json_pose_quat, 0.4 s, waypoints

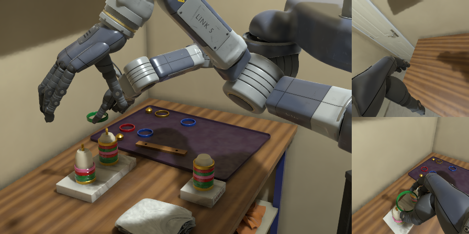R 442 -491 245, 58 -23 -79, -37 -93 0, 36, tips 15 12 124, 15 81 126, 6 45 65, -10 42 58, -22 41 53. L 513 -39 452, 0 0 -100, -100 0 0, 96, tips 15 12 123, 21 -106 124, 4 -106 125, -13 -107 122, -28 -104 102. Base. Camera 571 643 721, -27 -88 -40, -95 30 -1
{"right": {"position": [0.442, -0.491, 0.245], "rotation": [0.062, 0.928, -0.178, 0.322], "gripper": 0.036, "thumb": [0.015, 0.012, 0.124], "index": [0.015, 0.081, 0.126], "middle": [0.006, 0.045, 0.065], "ring": [-0.010, 0.042, 0.058], "little": [-0.022, 0.041, 0.053]}, "left": {"position": [0.513, -0.039, 0.452], "rotation": [0.000, 0.707, -0.707, -0.002], "gripper": 0.096, "thumb": [0.015, 0.012, 0.123], "index": [0.021, -0.106, 0.124], "middle": [0.004, -0.106, 0.125], "ring": [-0.013, -0.107, 0.122], "little": [-0.028, -0.104, 0.102]}, "base": [0.000, 0.000, 0.000]}

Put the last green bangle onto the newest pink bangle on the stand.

{"right": {"position": [0.441, -0.490, 0.181], "rotation": [0.061, 0.928, -0.174, 0.323], "gripper": 0.022, "thumb": [0.015, 0.019, 0.124], "index": [0.016, 0.075, 0.125], "ring": [-0.010, 0.041, 0.059], "little": [-0.020, 0.040, 0.055]}, "left": {"position": [0.512, -0.039, 0.452], "rotation": [0.000, 0.707, -0.707, -0.001]}, "base": [0.000, 0.001, 0.000]}
